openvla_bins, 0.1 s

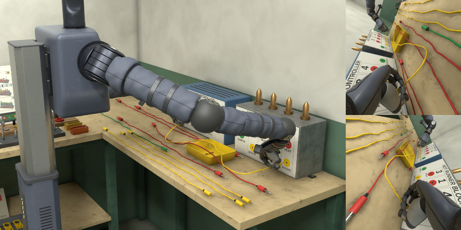R 348 187 1602, 32 84 44, -48 -26 84, 0, tips 18 38 107, 19 52 109, 7 44 67, -10 41 59, -21 40 54. L 35 47 2068, 35 78 51, -60 -23 76, 0, tips 19 -40 104, 18 -55 109, 6 -46 62, -11 -44 55, -23 -42 50. Base. Camera 1542, 0 -96 -29

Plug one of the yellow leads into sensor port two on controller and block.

130 128 129 128 127 126 0 128 127 129 128 129 129 128 128 129 128 128 128 128 128 129 130 129 129 126 133 131 0 128 128 128 128 128 128 128 128 128 128 128 128 128 128 128 128 128 128
